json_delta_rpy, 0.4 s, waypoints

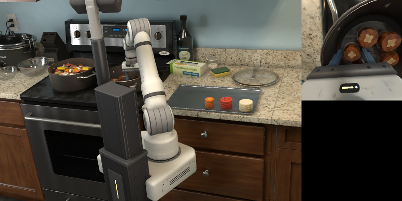R 382 489 48, -1 -1 -100, -63 78 0, 63. Base. Camera -996 -1084 923, 62 66 -43, 69 -71 -10

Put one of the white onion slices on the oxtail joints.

{"arm": {"position": {"x": 0.0, "y": 0.0, "z": 30.0}, "rotation": {"roll": 0.5, "pitch": -0.4, "yaw": 0.0}}, "base": {"forward": 0.7, "left": 0.0, "turn_left": 0.0}}
